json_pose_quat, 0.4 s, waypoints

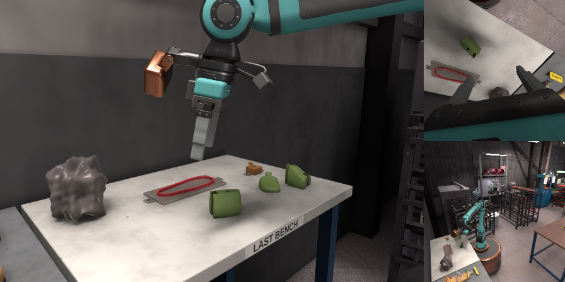R 274 400 164, 10 16 -98, -85 52 0, 93. Camera -236 592 287, 91 -37 -20, -38 -93 -1
{"arm": {"position": [0.274, 0.400, 0.164], "rotation": [0.083, -0.488, 0.868, 0.048], "gripper": 0.093}}

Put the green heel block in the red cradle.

{"arm": {"position": [0.310, 0.329, 0.087], "rotation": [0.099, -0.644, 0.754, 0.085]}}
